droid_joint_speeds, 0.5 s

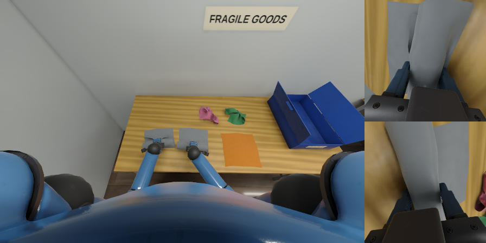R joints -33 -12 97 -21 -61 -46, 423 -76 33, 51 -4 -86, 85 -8 52, 55. L joints -12 -14 99 -11 -55 -69, 446 172 34, 51 5 -86, -85 -8 -51, 57. Torso joints 790. Base. Head 0 58. Camera 99 0 902, 53 0 -85, 0 -100 0

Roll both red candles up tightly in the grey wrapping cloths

[0.09, 0.09, 0.00, 0.20, -0.22, -0.20, 0.50, 0.05, 0.10, -0.01, 0.12, -0.28, -0.12, 0.50, 0.000, 0.000, 0.000, 0.000, 0.00, 0.00]
